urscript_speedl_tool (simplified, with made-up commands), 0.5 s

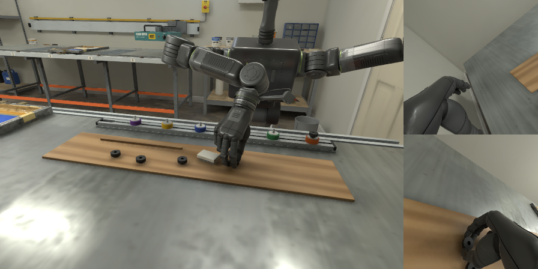R 94 321 530, 0 100 0, -60 0 -80, 20, tips 15 27 125, 24 62 125, 6 63 125, -10 40 66, -21 39 59. L 563 4 580, 0 100 0, 20 0 98, 96, tips 15 12 123, 21 -106 124, 4 -106 125, -13 -107 122, -28 -104 102. Base. Camera 337, 1 42 91, 100 -2 0

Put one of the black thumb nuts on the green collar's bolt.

right: speedl(in_tool([0.000, 0.000, -0.038, 0.00, 0.00, 0.00]), a=5)
right: rq_move(243)
right: set_thumb([-0.002, 0.005, -0.001])
right: set_index([-0.001, -0.005, -0.001])
right: set_middle([0.000, -0.002, -0.001])
right: set_ring([0.000, 0.000, -0.008])
right: set_little([0.002, 0.002, -0.006])
left: speedl(in_tool([0.000, 0.000, 0.000, 0.00, 0.00, 0.00]), a=5)
left: rq_move(0)
left: set_thumb([0.000, 0.000, 0.000])
left: set_index([0.000, 0.000, 0.000])
left: set_middle([0.000, 0.000, 0.000])
left: set_ring([0.000, 0.000, 0.000])
left: set_little([0.000, 0.000, 0.000])
set_base([0.000, 0.000, 0.000])
